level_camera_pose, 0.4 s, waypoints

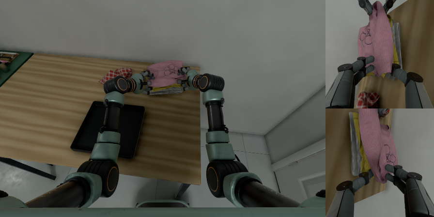R 95 544 578, -36 57 74, -7 -81 58, 24, tips 0 -21 146, 12 20 146, -12 20 147. L -60 560 564, 50 55 66, 5 75 -66, 24, tips 0 21 146, 12 -20 147, -12 -20 147. Base. Head 0 54. Camera 1457, 0 81 58, 100 0 0
R524636394464557574493419558024t500500500i500500500m500500500 L485640391550555566505575434024t500500500i500500500m500500500 B500500500 E500500

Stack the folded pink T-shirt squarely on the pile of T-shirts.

R527626385464557574493419558024t500500499m500501500 L484630381557553563504574433024t500501500
